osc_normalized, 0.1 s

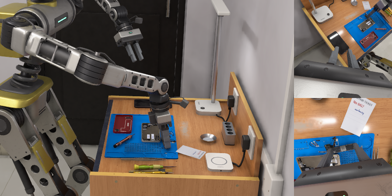R 523 -82 23, 17 4 -98, 37 -93 3, 66. L 319 294 191, 50 -36 -79, -57 -82 0, 28. Base. Camera 797 -1607 825, -20 90 -38, 97 23 3

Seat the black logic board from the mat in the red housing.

[0.004, 0.000, 0.014, -0.018, 0.043, 0.000, -0.18, 0.000, 0.000, 0.000, 0.000, 0.000, 0.000, 0.50, 0.000, 0.000, 0.000]
